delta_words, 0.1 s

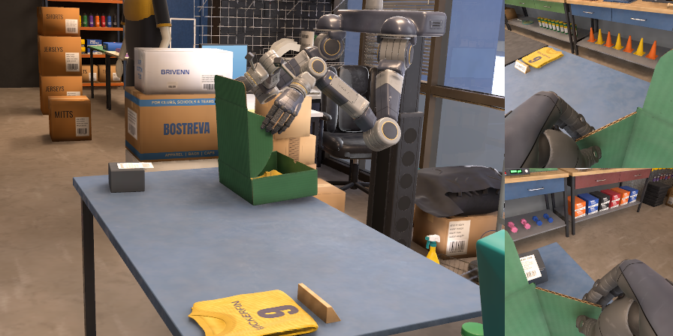R -93 331 2240, -30 84 -45, -86 -3 51, 0, tips 15 39 124, 21 52 125, 4 54 125, -12 53 122, -28 51 109. L 53 331 1926, -53 84 6, 16 3 99, 0, tips 15 -40 124, 21 -53 126, 4 -54 125, -13 -53 121, -27 -49 109. Base. Camera 1385, 1 23 97, 100 -3 0

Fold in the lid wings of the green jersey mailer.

R left 2 down 4 near 4 cw 2t501514495i500494497m500495498r501495498l500500500 L left 9 down 4 away 5 ccw 2t502485495i498515495m500504498r501502500l500499500 B500500500
